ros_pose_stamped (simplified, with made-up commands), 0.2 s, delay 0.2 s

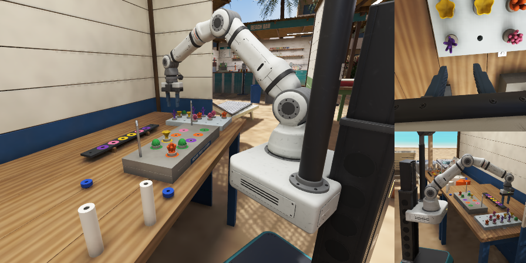R 692 97 121, -1 0 -100, -87 -50 0, 43. Base. Camera -263 633 314, 77 -56 -31, -59 -80 -2
pose: {position: {x: 0.6917, y: 0.0973, z: 0.1214}, orientation: {x: 0.866, y: -0.500, z: -0.004, w: 0.000}}
gripper: {position: 0.0429}
base: {forward: 0.0000, left: 0.0000, turn_left: 0.000}

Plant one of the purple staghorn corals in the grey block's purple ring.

pose: {position: {x: 0.7238, y: 0.0761, z: 0.1139}, orientation: {x: 0.866, y: -0.499, z: -0.001, w: 0.000}}
base: {forward: -0.0003, left: 0.0000, turn_left: 0.000}
